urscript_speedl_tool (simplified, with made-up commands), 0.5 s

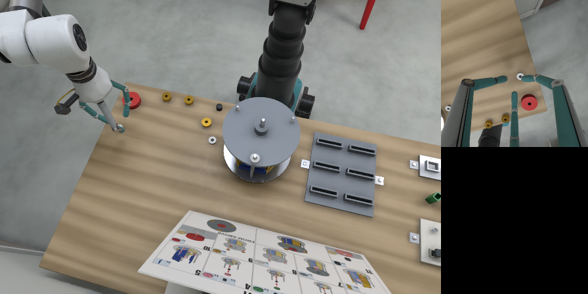R -293 681 386, 1 100 0, -43 0 90, 38, tips 0 -26 199, 22 13 199, -22 13 200. Camera 738, -3 91 41, 100 3 0

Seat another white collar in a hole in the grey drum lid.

speedl(in_tool([0.008, 0.009, 0.009, 0.00, 0.00, 0.00]), a=5)
rq_move(199)
set_thumb([0.000, 0.000, 0.000])
set_index([0.000, 0.000, 0.000])
set_middle([0.000, 0.000, 0.000])
